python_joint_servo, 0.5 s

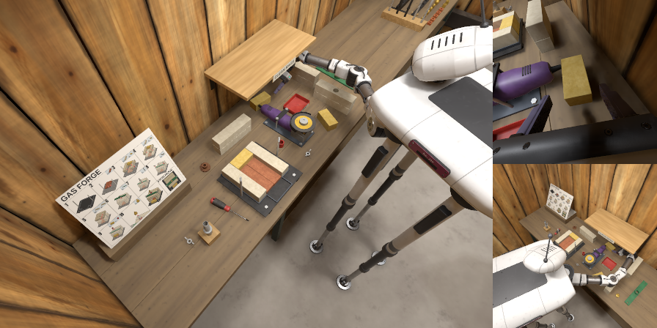R joints 33 80 -90 58 -44 74 -85, 864 139 85, -14 80 -59, 98 18 0, 80. Torso joints 655. Base. Camera -152 871 1252, 47 -26 -85, -50 -86 -1
arm.servo_j([0.569, 1.403, -1.575, 1.008, -0.768, 1.300, -1.485])
arm.gripper.move(0.080)
torso.move(0.655)
base.move(0.000, 0.000, 0.000)

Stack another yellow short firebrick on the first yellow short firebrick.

arm.servo_j([0.544, 1.379, -1.590, 1.012, -0.779, 1.260, -1.486])
